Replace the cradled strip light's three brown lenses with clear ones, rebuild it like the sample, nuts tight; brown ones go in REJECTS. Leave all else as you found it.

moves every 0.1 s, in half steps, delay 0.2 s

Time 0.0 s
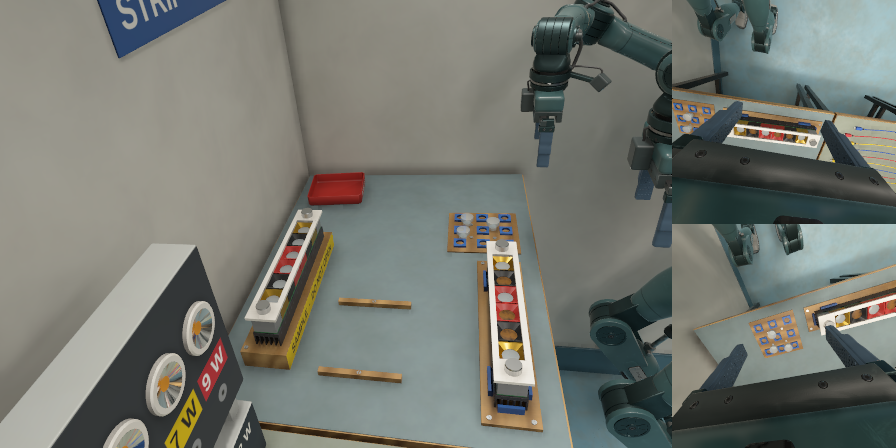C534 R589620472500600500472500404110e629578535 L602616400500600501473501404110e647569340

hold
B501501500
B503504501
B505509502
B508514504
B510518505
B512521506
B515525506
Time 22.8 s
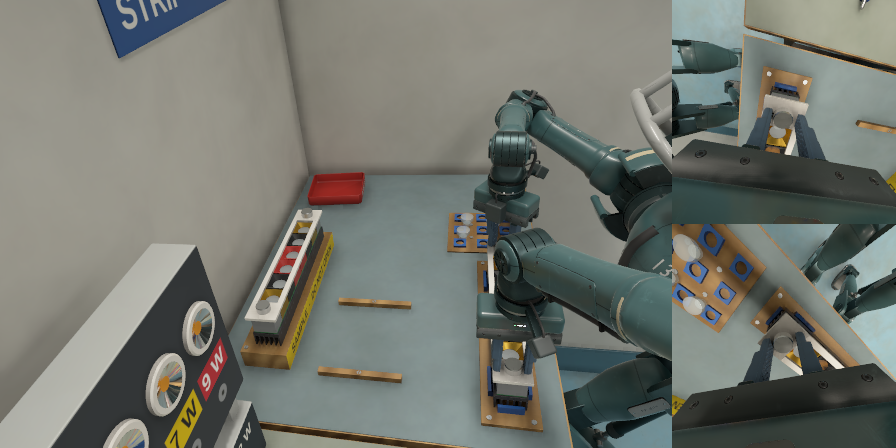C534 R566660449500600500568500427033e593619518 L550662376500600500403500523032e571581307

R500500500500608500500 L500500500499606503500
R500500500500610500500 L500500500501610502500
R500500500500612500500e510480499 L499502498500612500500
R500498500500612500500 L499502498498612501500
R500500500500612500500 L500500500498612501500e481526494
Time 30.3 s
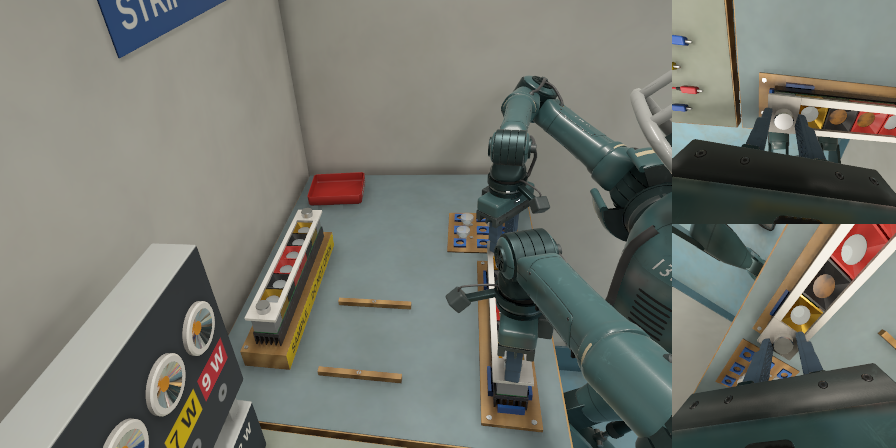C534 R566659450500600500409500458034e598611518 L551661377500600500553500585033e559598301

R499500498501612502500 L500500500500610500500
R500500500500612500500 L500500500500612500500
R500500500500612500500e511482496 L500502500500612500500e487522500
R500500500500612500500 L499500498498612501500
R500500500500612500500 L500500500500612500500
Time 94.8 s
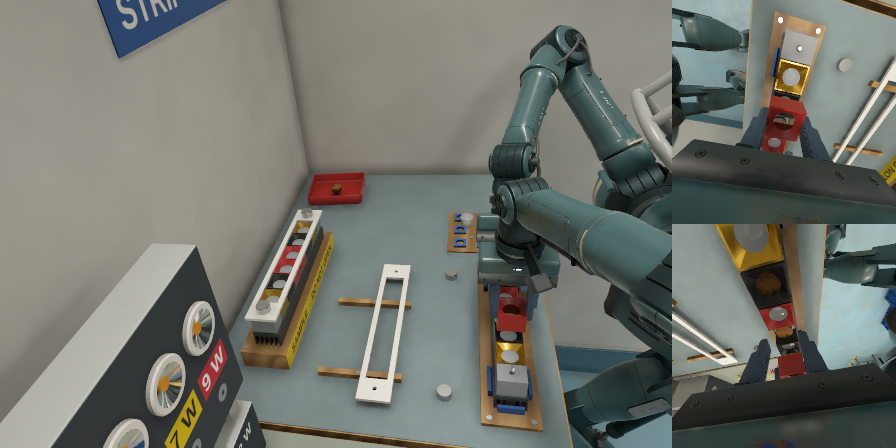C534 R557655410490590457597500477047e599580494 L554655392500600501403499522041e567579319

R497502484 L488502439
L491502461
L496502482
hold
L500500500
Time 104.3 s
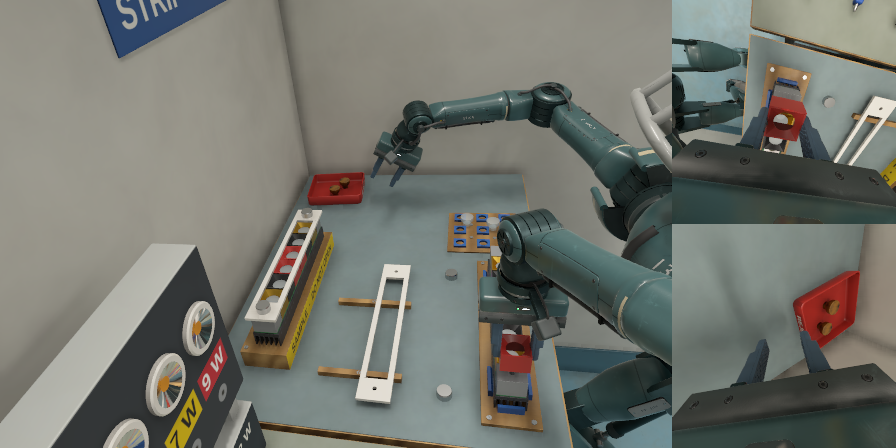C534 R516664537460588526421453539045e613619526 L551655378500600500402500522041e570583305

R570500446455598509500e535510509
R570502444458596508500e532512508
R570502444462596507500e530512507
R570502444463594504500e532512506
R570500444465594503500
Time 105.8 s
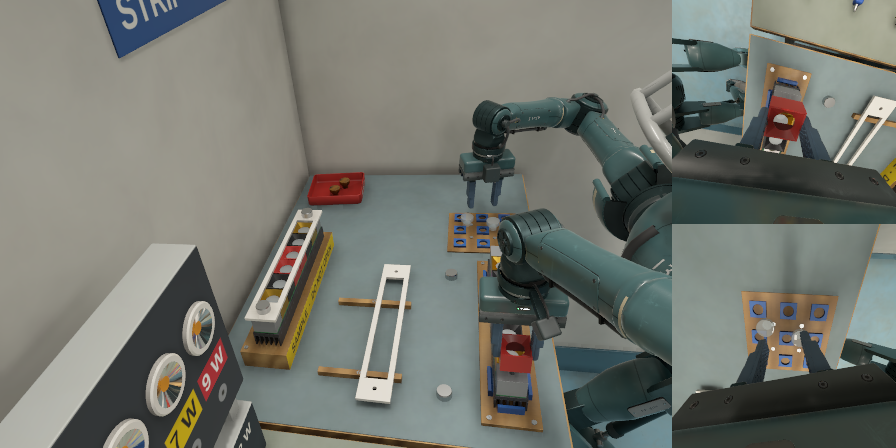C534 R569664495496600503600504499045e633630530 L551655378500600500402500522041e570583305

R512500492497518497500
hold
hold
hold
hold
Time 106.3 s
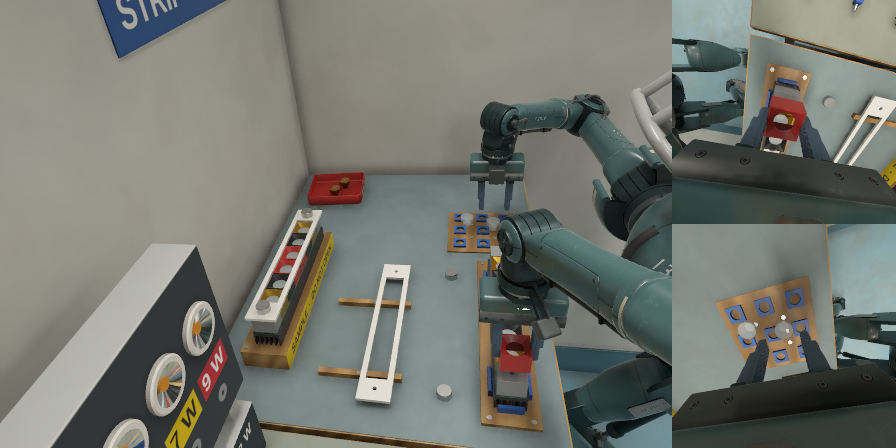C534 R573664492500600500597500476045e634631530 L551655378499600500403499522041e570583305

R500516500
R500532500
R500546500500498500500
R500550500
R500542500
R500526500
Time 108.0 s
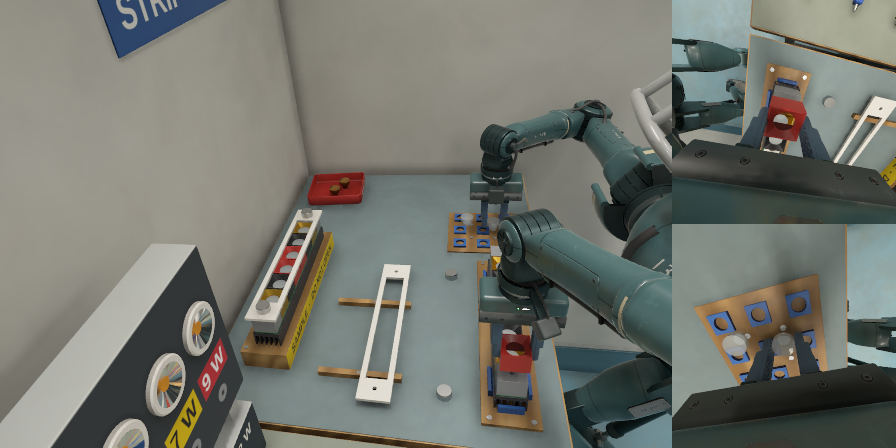C534 R573677492499600500597501477029e637635530 L551655378499600500403499522041e570583305

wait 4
R500480500
R499456496
R494434477
R490426453
R484436427
R481452407497500499500e427426483
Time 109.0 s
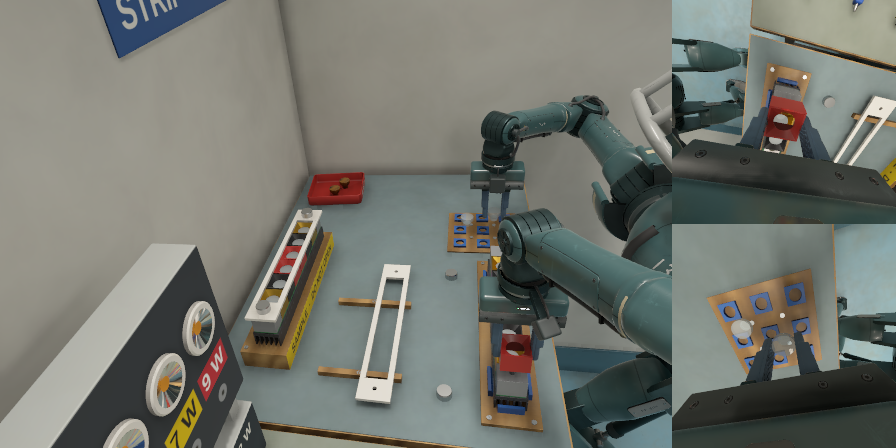C534 R572664487499600501597501477029e631629530 L551655378499600500403499522041e570583306

R480460397e423418471
R479462395e421418461
R476470394e418424452
R478480391e419432443
R477490389e419440435
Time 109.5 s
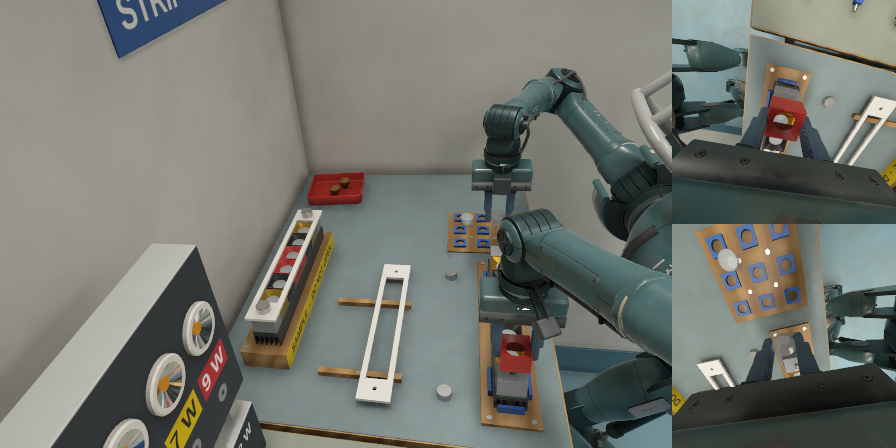C534 R568654463500600501597500477029e614612524 L551655378499600500403499522041e570583306

R476496388e420446428
R476500388e429444416
R476502388e450430403
R477502389e465424391
R478500391498498501500e473434389
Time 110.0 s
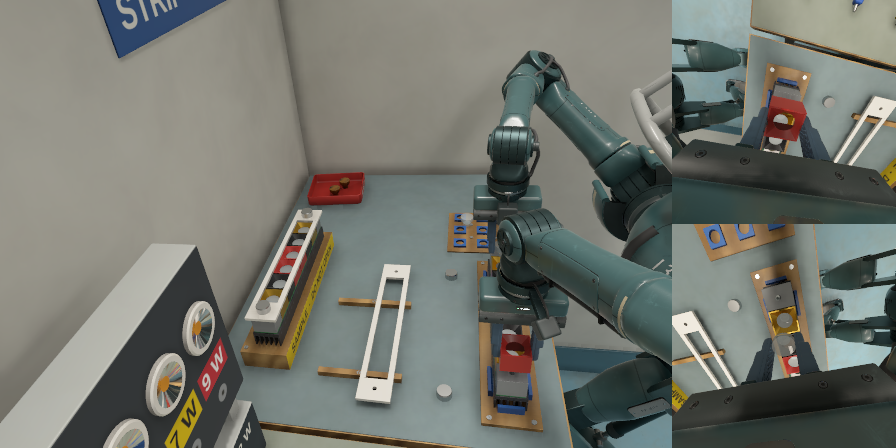C534 R561652431501600501597500477029e590590499 L551655378500600500402500522041e570583306

R479502401e476454398
R480504418e482472415
R487512449e488486447
R494518477e493496475
R498514494e497498492
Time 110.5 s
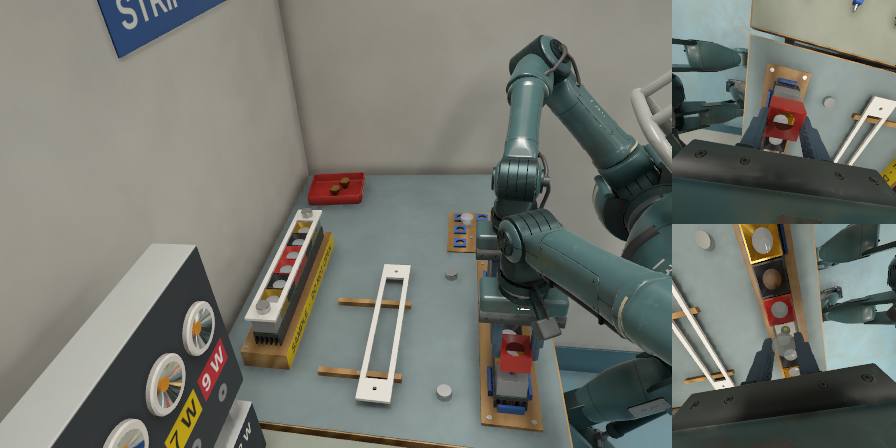C534 R557652408500600500597500477029e585580477 L551655377500600500403500522041e570583306

hold
hold
hold
hold
R499514498
R499530498e499498490
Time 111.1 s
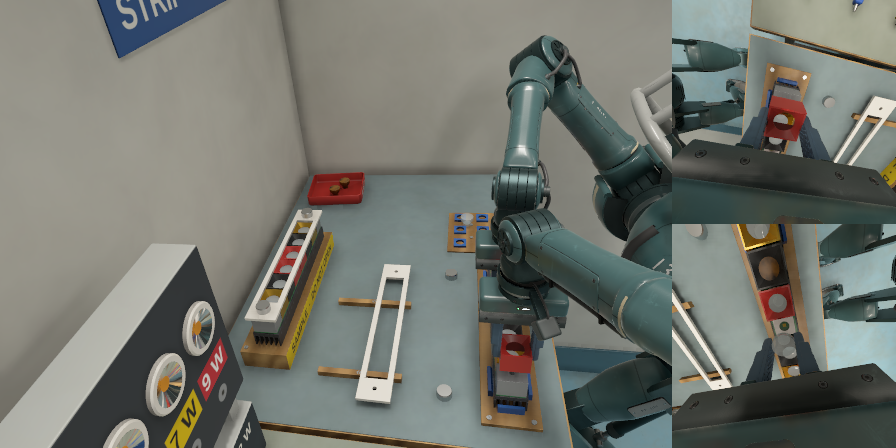C534 R556654407500600500597500477029e584579473 L551655378499600500403499522041e570583305

R502544499e500496481
R502550499e497496480
R502540499e495498485
R500524500e497500491
R500516500e498500494
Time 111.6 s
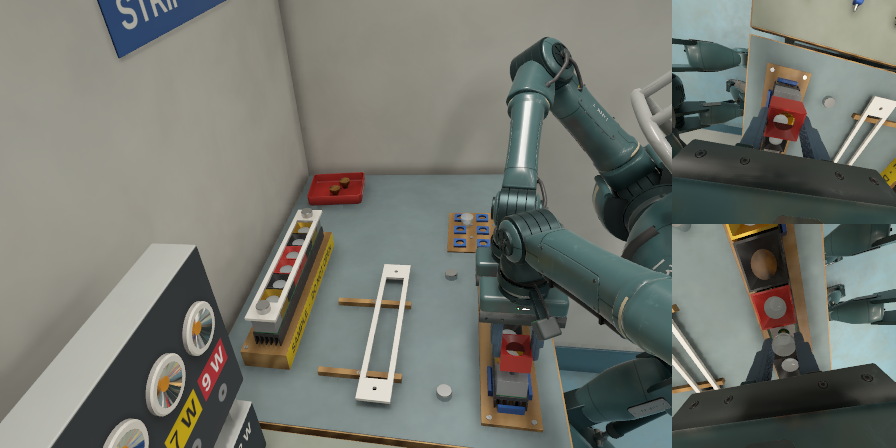C534 R557665407500600500597500477029e583579469 L551655378499600500403499522041e570583305

R500514500e498500494
Re499498496
hold
hold
hold
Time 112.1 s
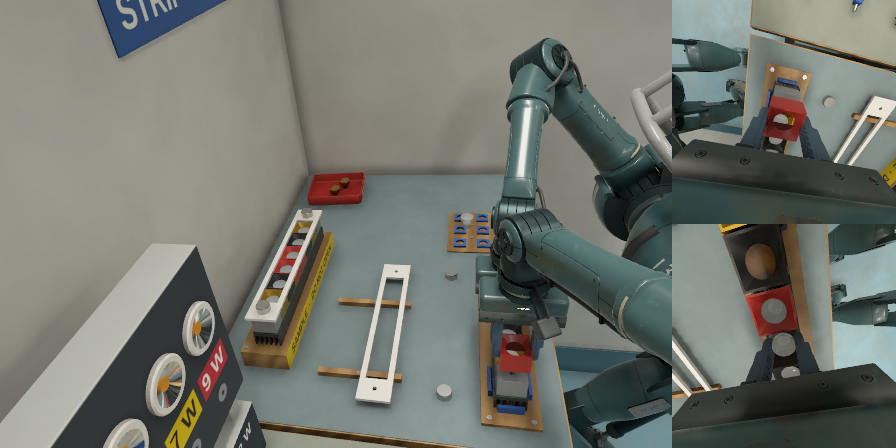C534 R557667407500600500597500477029e583578468 L551655378499600500403499522041e570583305

R500502500500502500515
hold
hold
hold
R499488498496498499500e508496506
R499470498492498501500e525484512
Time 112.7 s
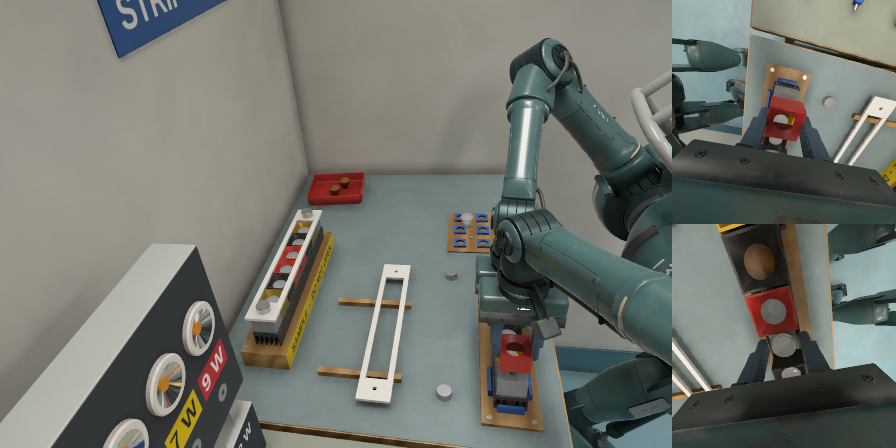C534 R557668407500600500597500476044e583578468 L551655378500600500403500522041e570583305

R501452508484500503500e541482539
R505438526475502507500
R512448553469502508487 L501500510500502500500
R518472578468500507500 L506500523
R522494596470500506500 L511498545
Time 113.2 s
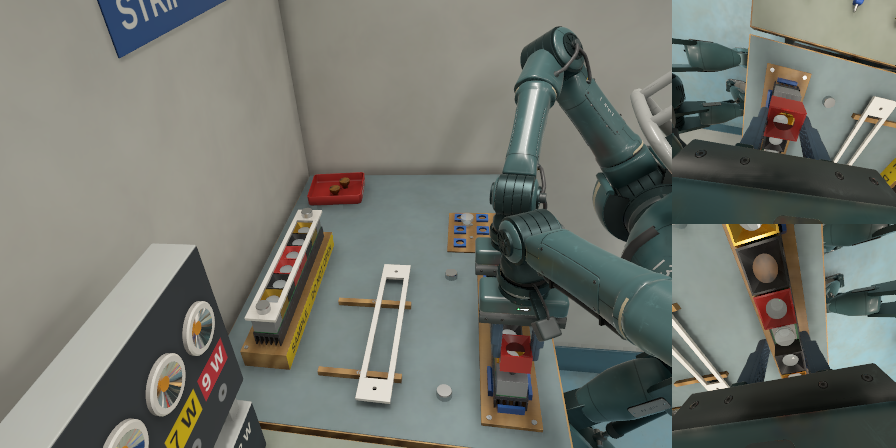C534 R557657410496599485597500476044e594577484 L551655378500600500403499522041e570583306

R522500600471500508500 L516498571
R523498593473500507500e586602627 L519498587
R520498582476500504500e574620606 L520498590
R515500563482500502500e557608574 L520498582
R509500544488502502500e542576543 L515502569
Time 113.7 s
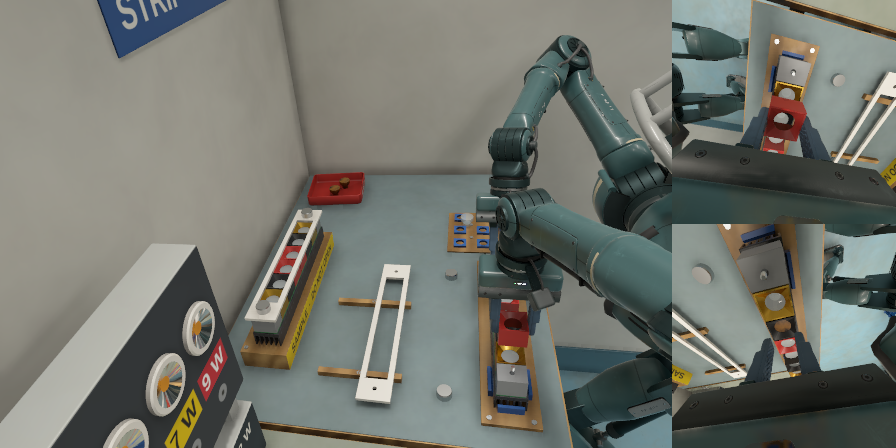C534 R563654435490590458597500477031e615601519 L555655394500600500403500523041e566578324

R504500524e522540520 L510506547
R501500508500500500500e507514508 L504514524
R500500500e501502502 L500514506
R500500500500500500500e499498498 L500508500
hold
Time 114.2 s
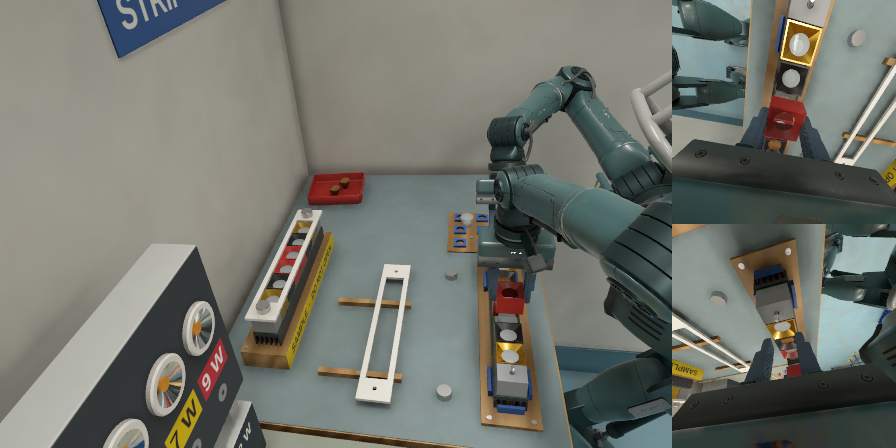C534 R565654443489586451597500477031e621612525 L558657408500600500403500523041e565578335

hold
hold
hold
L499506498
L499514498499500498500
L499526498
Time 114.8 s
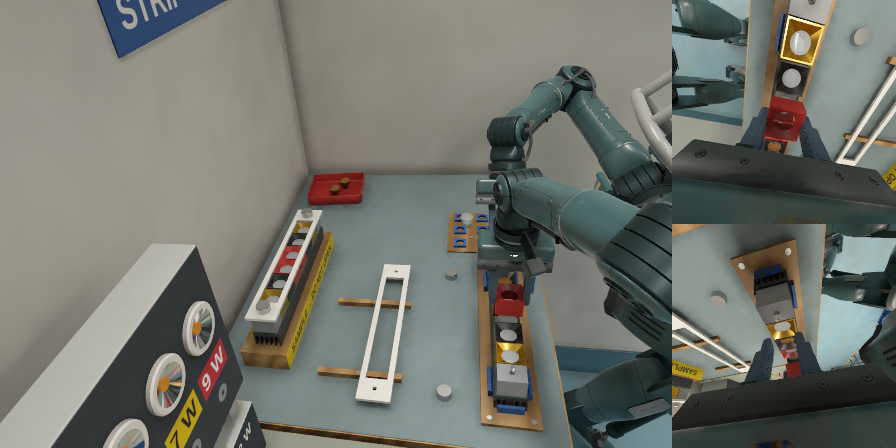C534 R565654443489586451597499477031e621612525 L558658408500600500403500523041e564578335

L498534501
L498536501
L500534500
L500528500
L500522500
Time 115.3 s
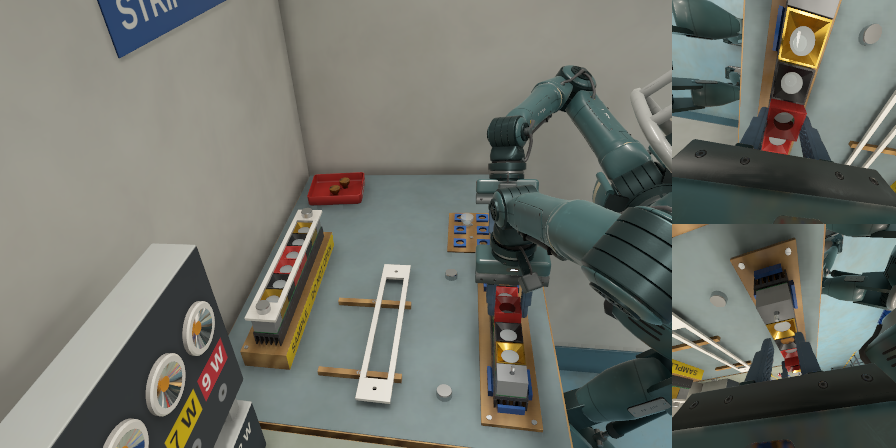C534 R565654443489586451597499477031e621612525 L558666407501600500403501523041e562580338

L500520500
L500522500498500501500
L500528500498500501500
L499534498
L499536498
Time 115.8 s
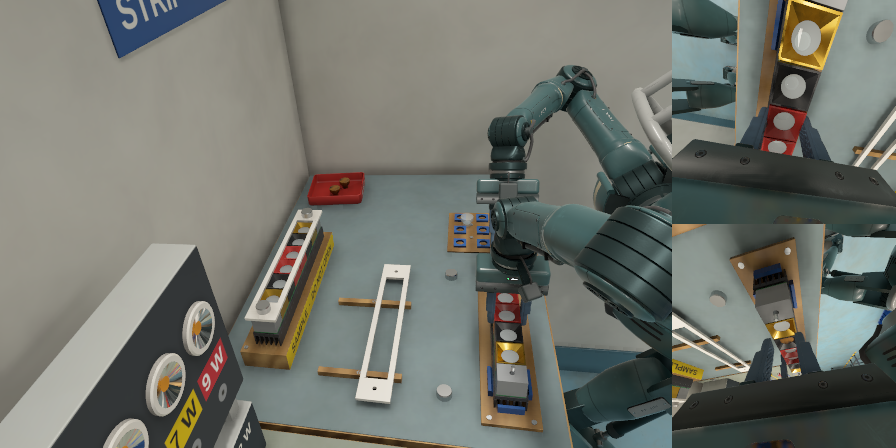C534 R565654443488586451597500477031e621611525 L558669407500600500403500523041e561580339

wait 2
L499526498
L499516498
L499504498
L501496497
L502494499
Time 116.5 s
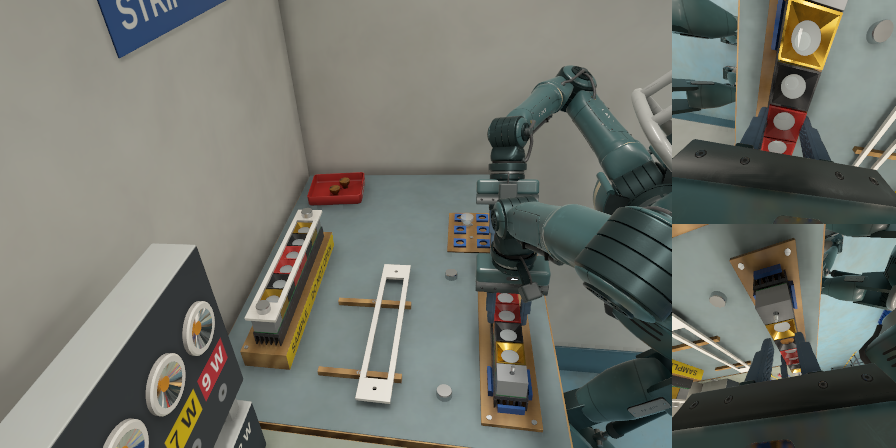C534 R565655443489586451597500477031e621612525 L558669407500600500403500523041e561581339

hold
hold
hold
hold
L499500498
L499502498500500500518
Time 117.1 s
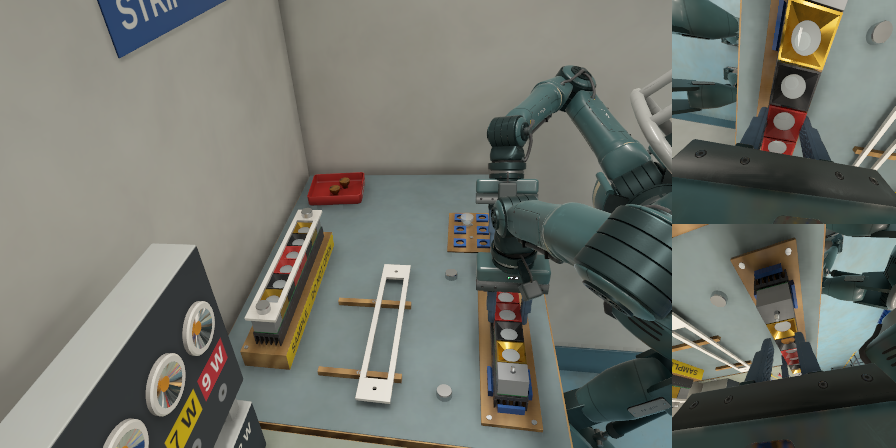C534 R565654443489586451597500477031e621612525 L558669407500600499403500523041e561580339

hold
hold
hold
L499502504
L504502518
L510500535e510492537
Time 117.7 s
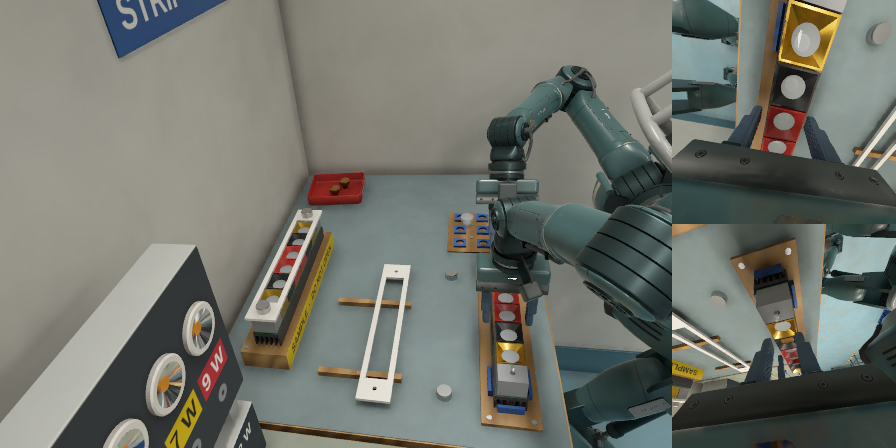C534 R565654443489586451597500477031e621612525 L558669407500600500403500523059e561580339

L513500557e526484563
R500502500 L516500571e533484579
R500512500 L516502571e525494574
R502524499 L513502563
R502532499 L511500545
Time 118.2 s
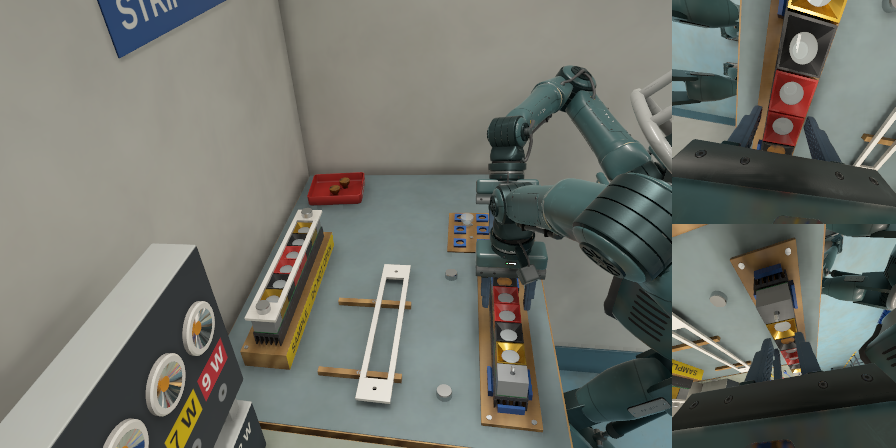C534 R565655443489586451597500477031e621612525 L561669420500600499403500523059e567578356

R500532500501498502500 L508500529
R500528500 L503500514
R500524500
L498502501502500499500
L498502501
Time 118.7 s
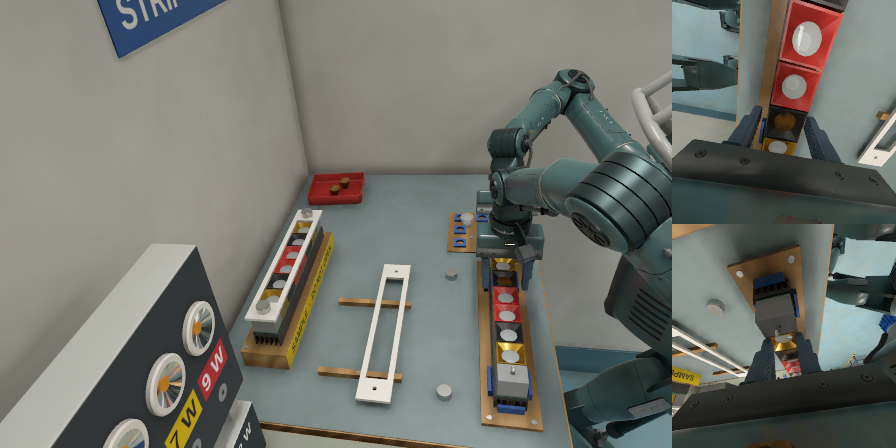C534 R565660443488586451597501477031e621614526 L563669429500600499403500523059e568579362

hold
R500524500 L498500501500500500472
hold
hold
hold
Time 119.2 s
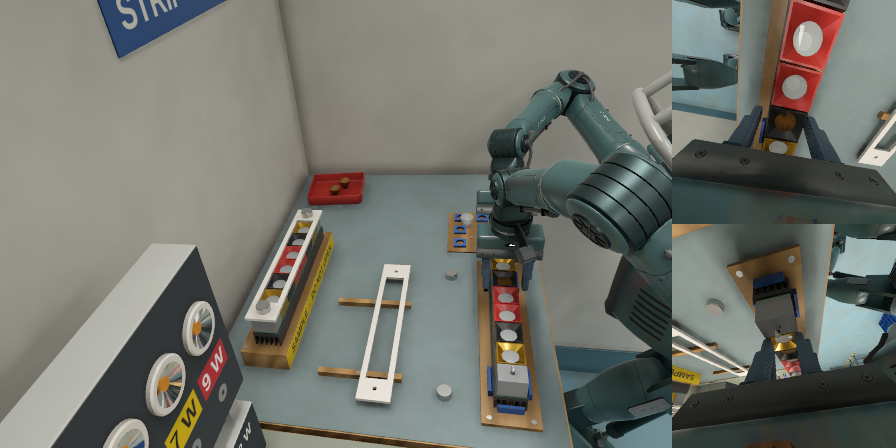C534 R565660443488586450597501477031e621615526 L563669429500600500403500523050e567579361

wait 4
L502494499
L502486499
L501480497
R500524500504500499500 L501474497
hold
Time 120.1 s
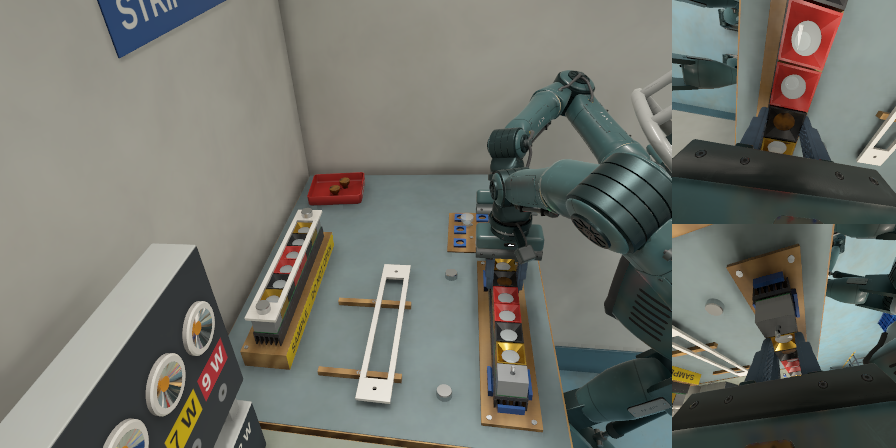C534 R565660443488586450597500477031e621615526 L563669429500600500403500523041e568579361

hold
hold
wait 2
L497502503
L495502504
hold
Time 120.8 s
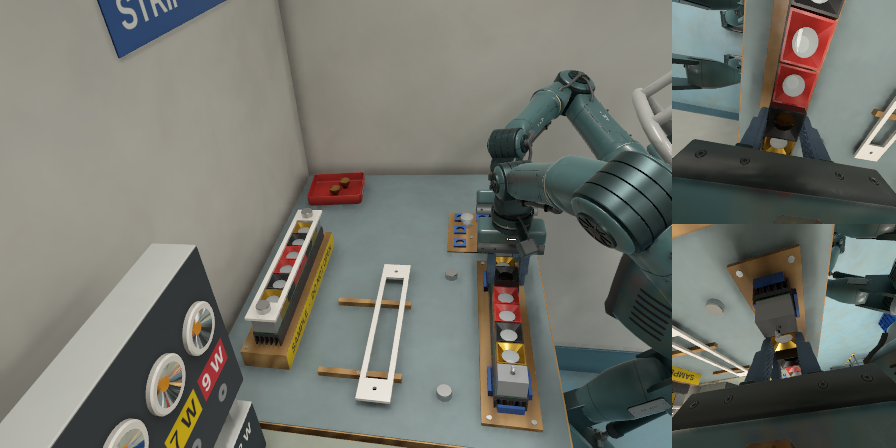C534 R565660443488586450597500477031e621615526 L563666429500600500403500523041e568578360

hold
hold
L498492501
R500522500 L500480500
R500506500 L500464500
R499490498 L498452494
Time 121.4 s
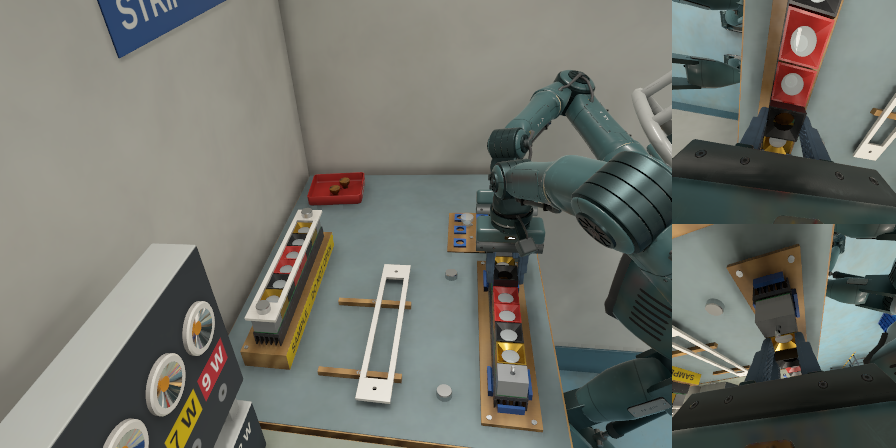C534 R565660443488586450597500477031e621614526 L563665429500600500403500523041e568578360

R497470484506500498500 L492456471
R492460465508500499516 L488470441
R485478444512500498500 L483488419
R484500434516500497500e433416438 L479498414
R488508445512500498500 L480504416
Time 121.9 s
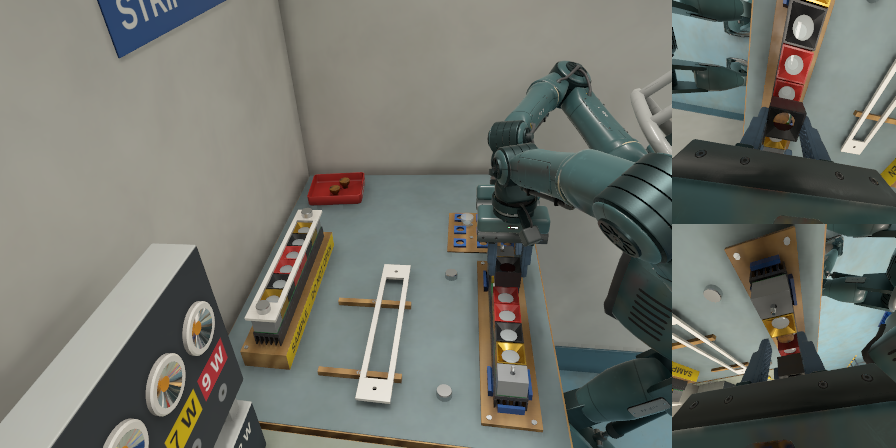C534 R564655436490589456597500477046e614604520 L560655418500600500403500523041e570574347

R492506465506500500500 L483504419
R497504484502500499500 L488502441
L491502461
L496502482
hold
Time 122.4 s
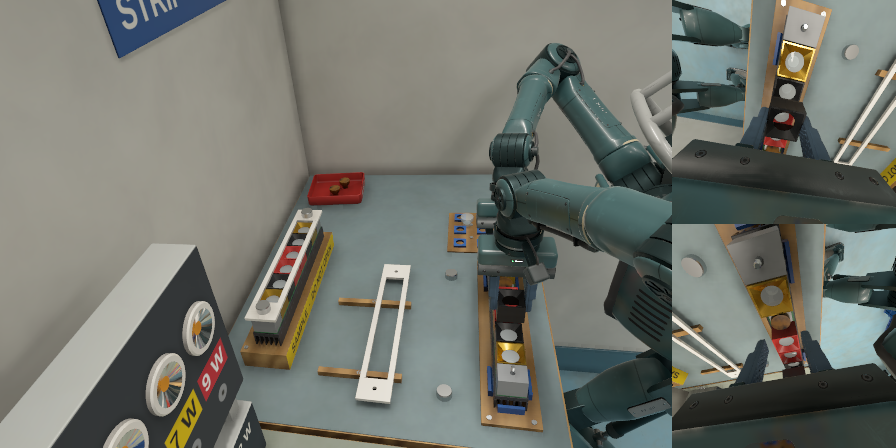C534 R562656427491592462597500477047e605594511 L556655400500600500403500523041e570574330

hold
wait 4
L501500497
hold
hold
hold
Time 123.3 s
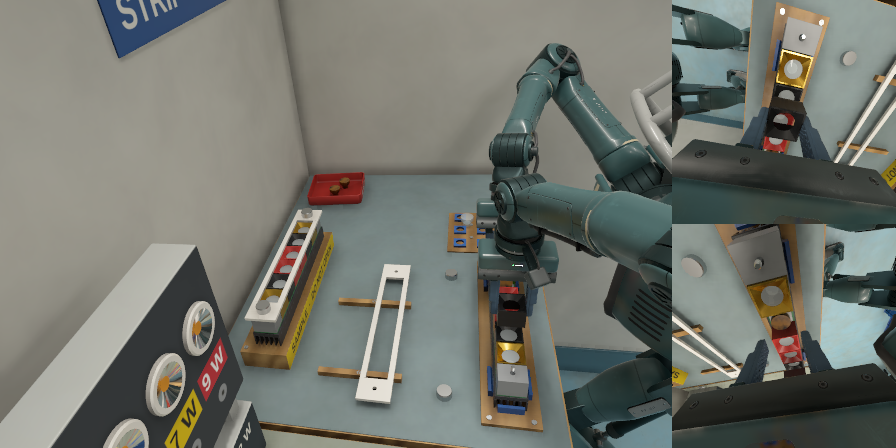C534 R562656427491592462597500477047e605594512 L556655399500600500403500523041e570574329

R500514500
R500528500
R500542500
R500546500
R500536500
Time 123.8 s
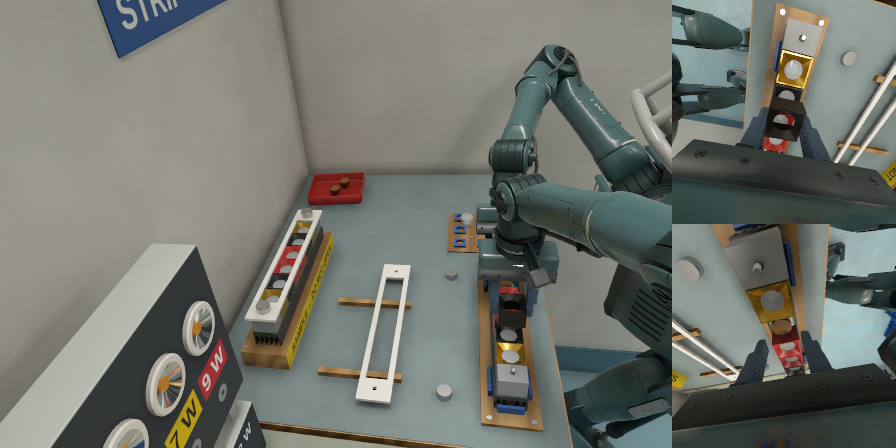C534 R561661427491592462597500477047e603595512 L556655399500600500403500523041e570574329

R500524500
R500512500
hold
hold
R501500502500500500477
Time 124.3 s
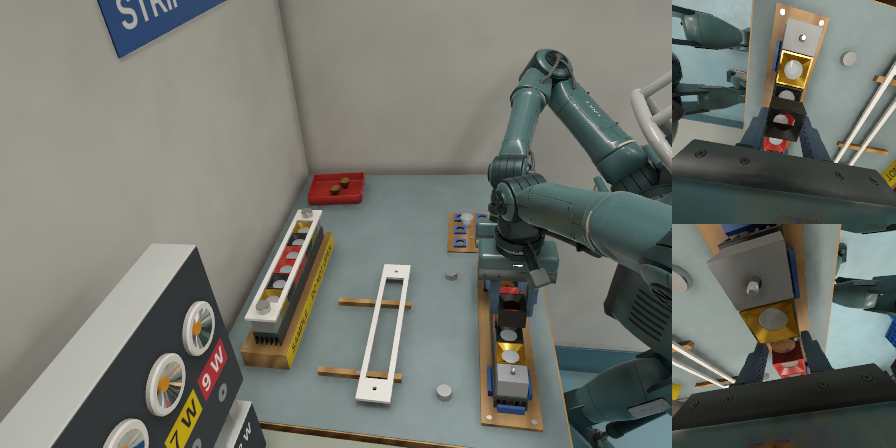C534 R561667427491592462597500477047e601597511 L556655399500600500403500523041e570574329

hold
R500500500
hold
hold
hold
R500500500500500500494
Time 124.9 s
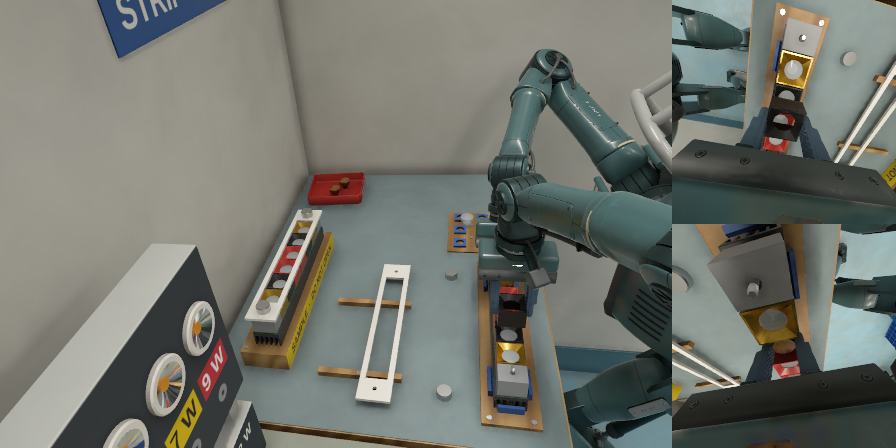C534 R561667427491592462597500477029e601597512 L556655399500600500403500523041e570574329

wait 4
R500490500
R500478500
R498458501
R496444506503496501500
R482442529508476512500
R464450557515452525500
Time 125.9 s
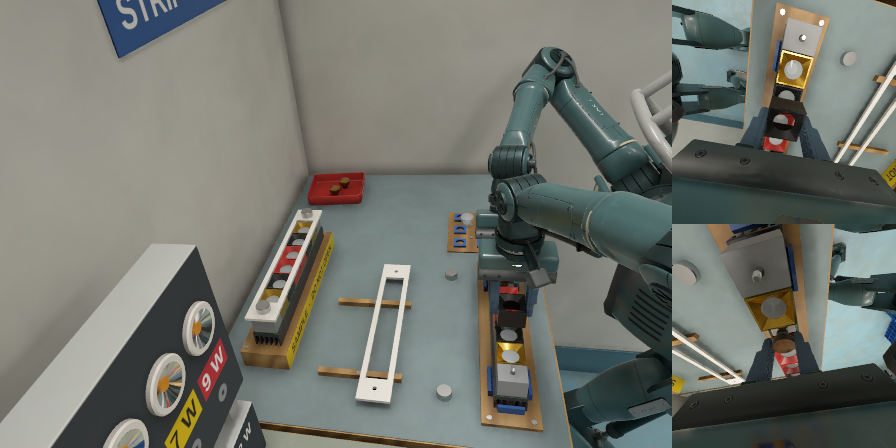C534 R561659428491592462598501478029e604595512 L556655399500600500403500523041e570574329

R449472581522430533500
R443492593529416536500e510532524
R442504596531406536500e507530521
R440508597533402535500e506532519
R440512597534402533500e504534518
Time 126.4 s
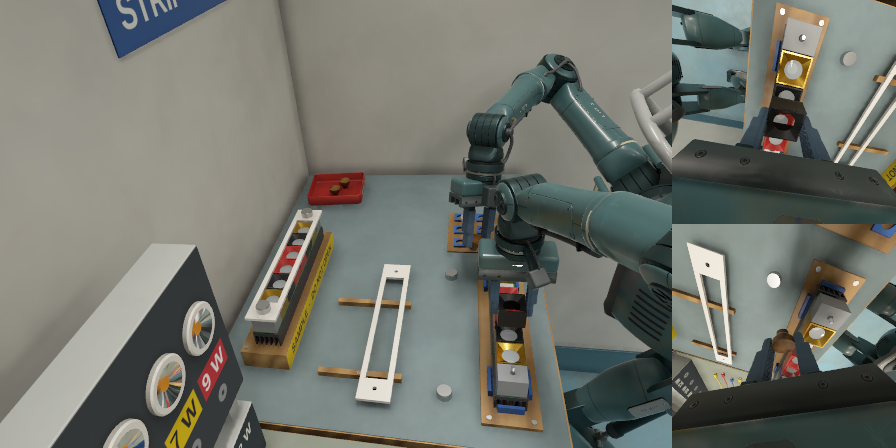C534 R550652446485595472590525536029e607601517 L556655399500600500403500523041e570574329

R440514597538402529500e503530516
R440516597539402527500e499524511
R440516597540404524500e501522510
R442516598541408520500e498520507
R442516596542410517500e495516504
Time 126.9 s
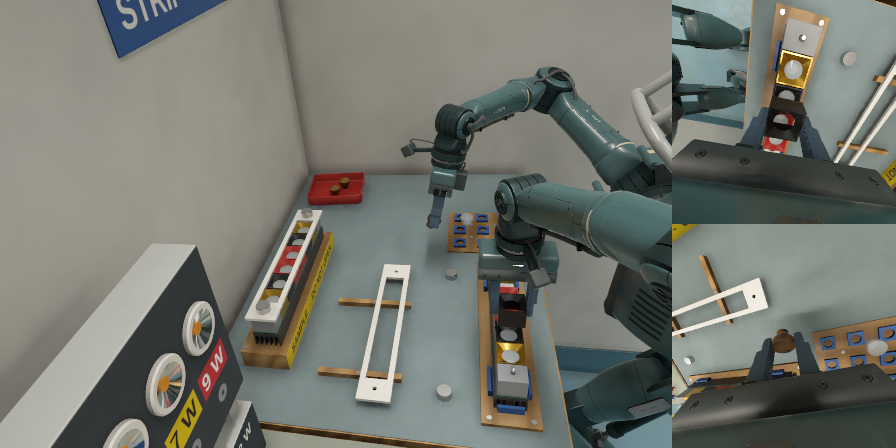C534 R534655472477596487517518597029e608609521 L556655399500600500403500523041e570574329

R440516597543410515500
R440516597546410512500
R440514597547408507500
R439514595550406504500
R441514594552402503500e479506494
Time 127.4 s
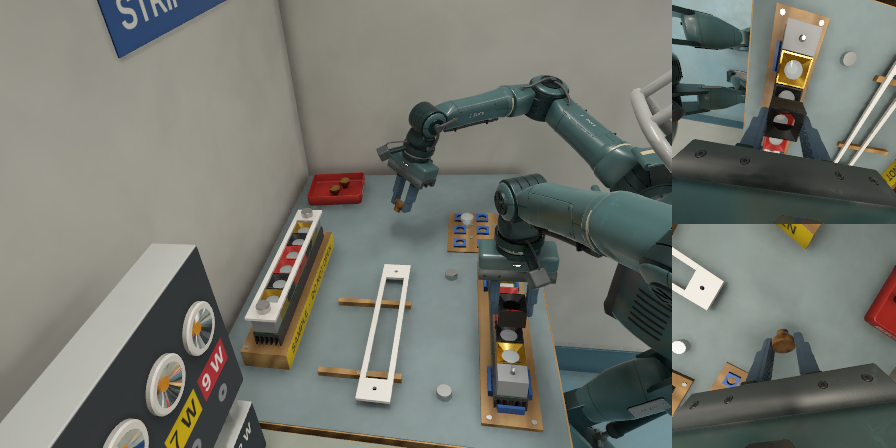C534 R517659501468595503433475570029e605615522 L556655399500600500403500523041e570574329

R441514594553400501500e478504493
R441512594554402496500
R442514591555404494500
R442514590556408491500
R441512592557414489500
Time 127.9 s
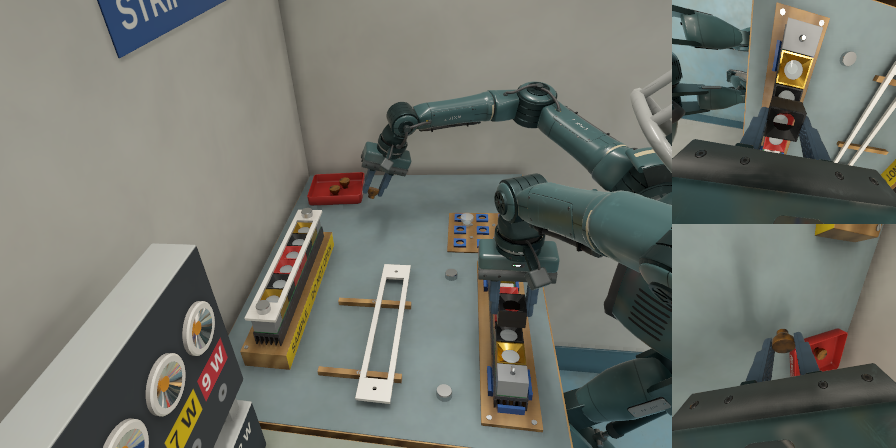C534 R501663526460590516410464476029e598617520 L556655399500600500403500523041e570574329

R444510585554426490500
R452510571545440491500
R465506552533458493500
R477504531522474497500
R487502513512488498500
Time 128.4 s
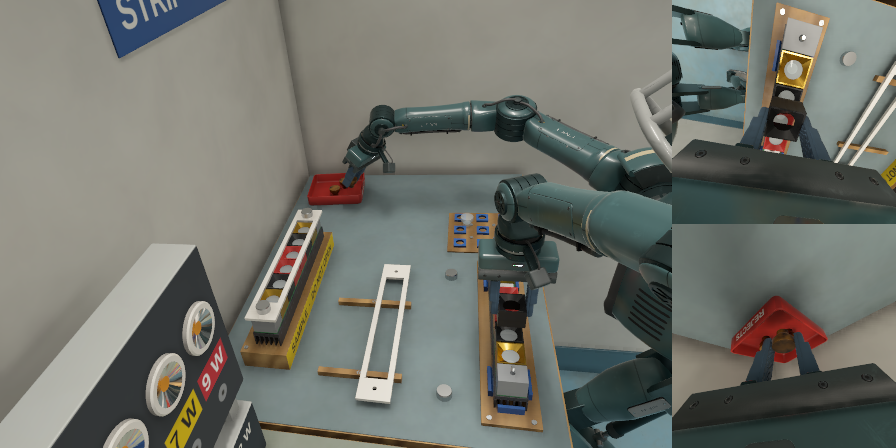C534 R489665547454584528442495419029e587622514 L556655399500600500403500523041e570574329

R495500504
hold
hold
hold
R500514500
R500528500
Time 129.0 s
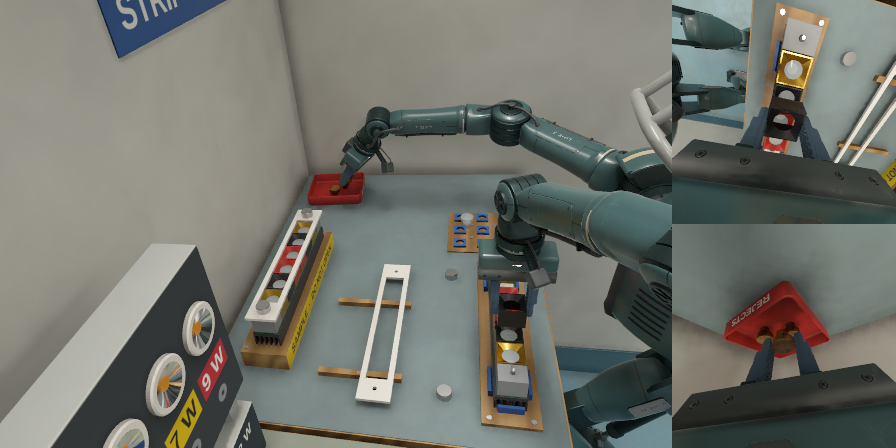C534 R487666549453583530446500416029e585623513 L556655399500600500403500523041e570574329

R500540500501500502500
R498540501
R501532502
R500520500500500500510
R500508500
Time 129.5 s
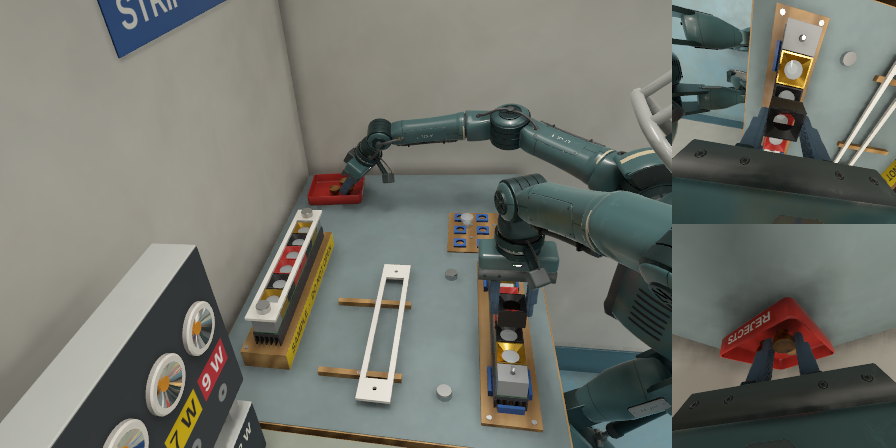C534 R487675549453583530446500416029e586626514 L556655399500600500403500523041e570574329

R500506500
hold
hold
hold
R500480500
R502460499496504501500
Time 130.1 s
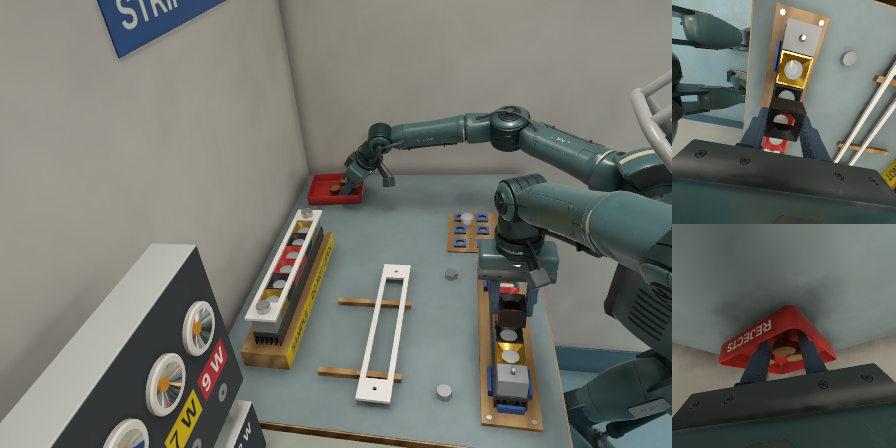C534 R487676549453583530446500416039e586627514 L556655399500600500403500523041e570574329

R517446488485522505500
R534448476471544508506e529464511
R548466467460562512500e540468518
R553488463454576514500
R557500462452586514500
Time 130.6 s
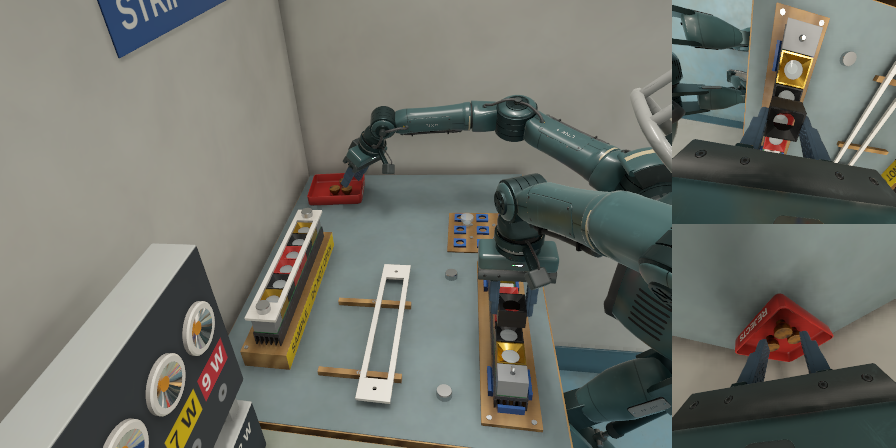C534 R494664545456586527425481437045e591620517 L556655399500600500403500523041e570574329

R556502460454592514500
R557500462455596515500
R557500462456598515500
R559500461458600512500e536494513
R556500460461600509500e533494510
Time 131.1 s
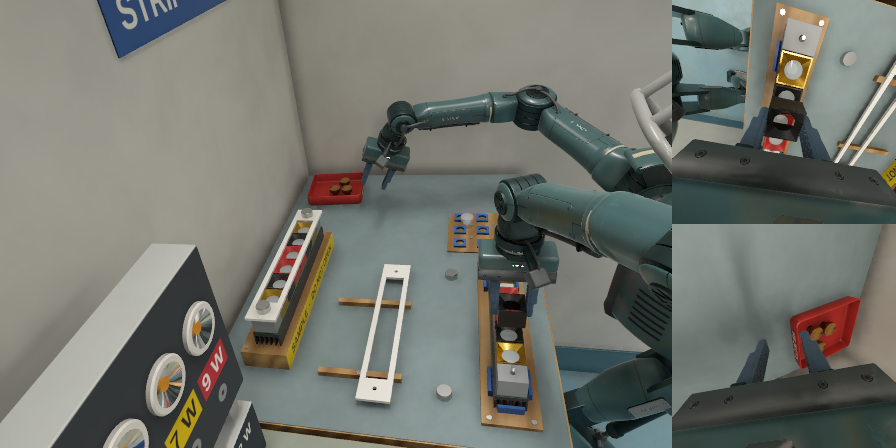C534 R509665534465591522412460525045e603619522 L556655399500600500403500523041e570574329

R557500462463600508500e529498509
R557500462465600508500e531502511
R556500460467598507500e529504509
R556498460468596507500e529506509
R557500462472596503500e530506509
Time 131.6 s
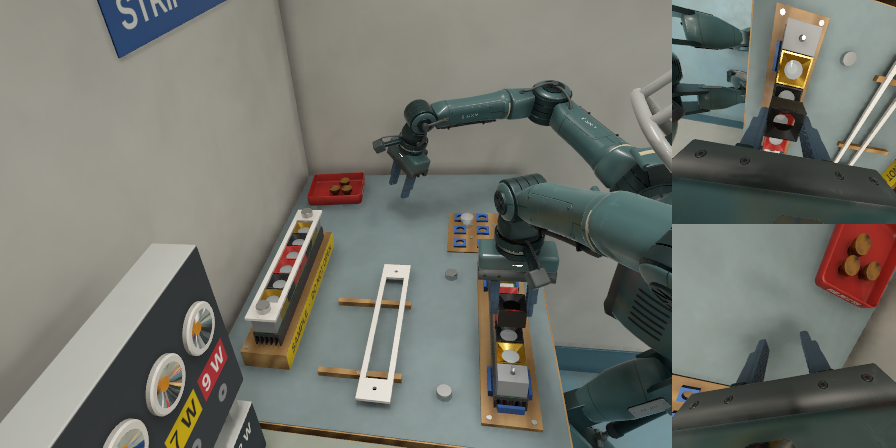C534 R523665524475595517466475591045e610618525 L556655399500600500403500523041e570574329

R556498460473596501500
R556498460477596500500
R557500462478596499500
R559500461480598498500
R558498459482600498500e525504504
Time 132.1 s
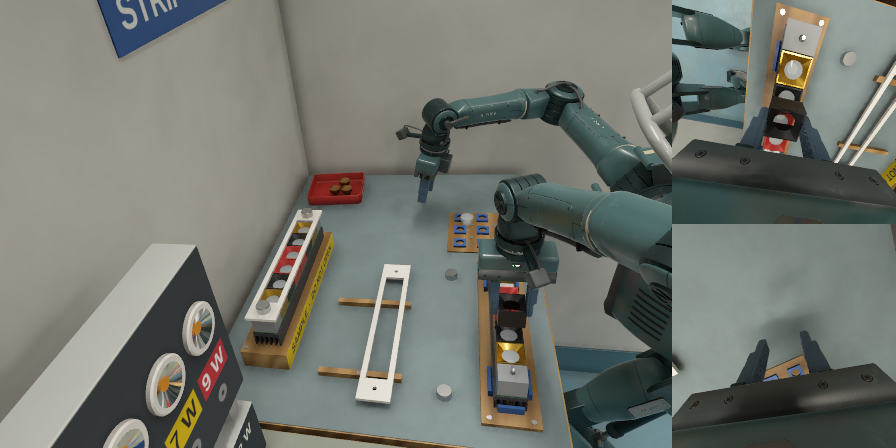C534 R540665513486599509558500581045e619621527 L556655399500600500403500523041e570574329

R556498460484600495500e522502503
R555500462485598494500e520508504
R550500466489588493500e516508503
R541498471491574492500
R529500480494554494500 L500500500
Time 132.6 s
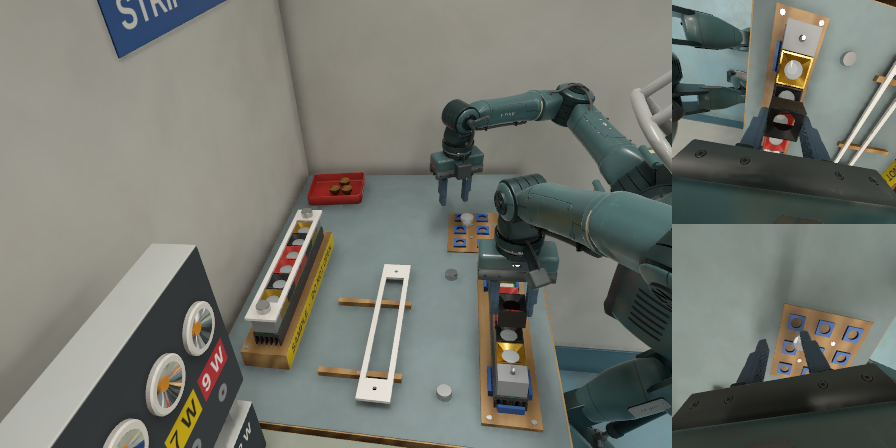C534 R554665503496600503599504513045e624623528 L556655399500600500403500523041e570574329

R519500487497534497500
R508500493499516498500
hold
hold
hold
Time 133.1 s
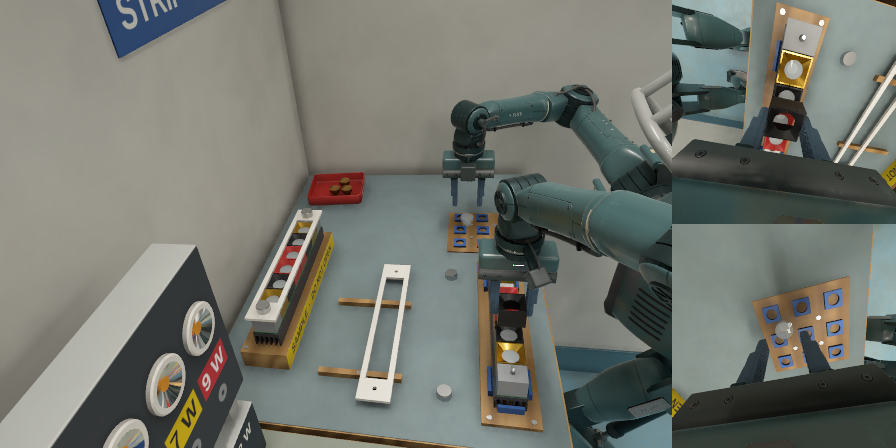C534 R559664499500600500597500477045e626624529 L556655399500600500403500523041e570574329

hold
R500514500
R500532500
R503546501
R503550501
R500540500
